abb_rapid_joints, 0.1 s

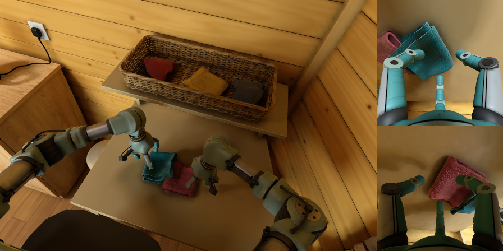R joints 74 38 -91 97 106 -86 -7, 499 -155 63, 0 16 -99, -3 99 16, 69, tips 0 -42 146, 37 21 147, -37 21 146. L joints 57 20 -61 90 100 -117 16, 523 63 66, 3 -16 -99, -16 97 -16, 70, tips 0 43 147, 37 -21 147, -37 -21 147. Torso joints 348. Base. Camera 118 -174 874, 60 13 -79, 29 -95 7
T_ROB_R: MoveAbsJ [74.4,37.9,-91.3,97.5,105.9,-86.4,-6.9], vmax, fine, tool0;
T_ROB_R: g_MoveTo 68.8;
T_ROB_R: Set_thumb [0.0,-42.4,146.3];
T_ROB_R: Set_index [36.8,21.3,146.8];
T_ROB_R: Set_middle [-36.6,21.1,146.3];
T_ROB_L: MoveAbsJ [56.6,20.1,-60.8,89.8,100.1,-116.8,16.2], vmax, fine, tool0;
T_ROB_L: g_MoveTo 69.8;
T_ROB_L: Set_thumb [0.0,43.0,147.1];
T_ROB_L: Set_index [37.2,-21.3,146.6];
T_ROB_L: Set_middle [-37.2,-21.3,146.6];
Set_torso [348.4];
Set_base [0.0,0.0,0.0];

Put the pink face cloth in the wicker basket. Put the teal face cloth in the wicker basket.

T_ROB_R: MoveAbsJ [73.0,37.5,-91.3,96.5,104.4,-85.3,-7.8], vmax, fine, tool0;
T_ROB_R: g_MoveTo 69.0;
T_ROB_R: Set_thumb [0.0,-42.1,146.0];
T_ROB_R: Set_index [37.1,21.5,146.8];
T_ROB_R: Set_middle [-36.9,21.2,146.3];
T_ROB_L: MoveAbsJ [54.8,19.8,-60.2,88.4,97.7,-115.1,13.5], vmax, fine, tool0;
T_ROB_L: g_MoveTo 70.5;
T_ROB_L: Set_thumb [0.0,43.2,147.1];
T_ROB_L: Set_index [37.7,-21.5,146.9];
T_ROB_L: Set_middle [-37.5,-21.5,146.6];
Set_base [0.2,0.0,0.0];
